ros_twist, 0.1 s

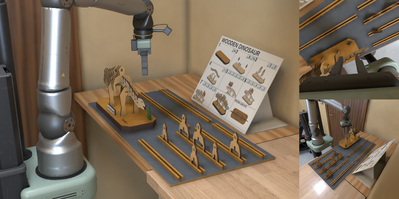R 413 148 228, 0 0 -100, -39 -92 0, 34. Base. Camera -283 -1441 750, 38 86 -34, 91 -42 -3

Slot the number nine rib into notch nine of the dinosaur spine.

twist: {linear: {x: 0.052, y: -0.222, z: -0.080}, angular: {x: -0.02, y: 0.01, z: -0.63}}
gripper: {position: 0.034}
cmd_vel: {linear: {x: 0.000, y: 0.000}, angular: {z: 0.00}}
